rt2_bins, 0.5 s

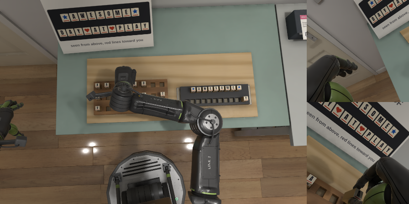R 576 -50 131, 0 0 -100, 99 -17 0, 5, tips 15 31 124, 16 59 125, 6 44 68, -10 40 60, -21 40 55. L 481 314 243, 0 0 -100, -100 0 0, 96, tips 15 12 123, 21 -106 124, 4 -106 125, -13 -107 122, -28 -104 102. Base. Camera 329 -125 1060, 15 -3 -99, -20 -98 -1

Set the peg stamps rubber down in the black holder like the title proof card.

0 99 40 129 128 128 128 255 128 128 128 128 128 128 128 128 126 128 129 126 128 129 126 128 128 128 128 128 128 0 128 128 128 128 128 128 128 128 128 128 128 128 128 128 128 128 128 128
